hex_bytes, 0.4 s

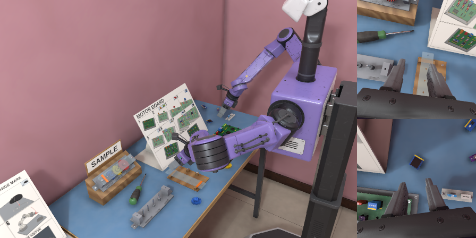R 206 909 1582, -42 89 17, 33 -2 94, 37. L -49 863 1081, -52 77 36, 57 0 82, 45. Base. Camera 987, -2 51 86, 100 4 0

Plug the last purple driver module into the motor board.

919BE88BD8D67576749C680080080080080080085B800800800
